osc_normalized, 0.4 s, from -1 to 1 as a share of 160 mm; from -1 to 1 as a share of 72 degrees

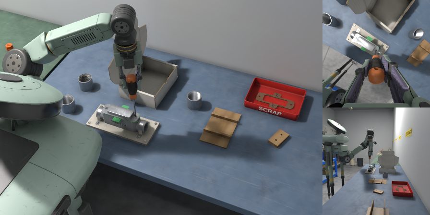R 572 -50 238, 0 0 -100, 54 -84 0, 31. Base. Camera -342 -640 1249, 61 32 -72, 43 -90 -5

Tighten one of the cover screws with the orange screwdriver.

[-0.007, -0.001, 0.000, 0.000, 0.002, -0.687, 1.00, 0.000, 0.000, 0.000]
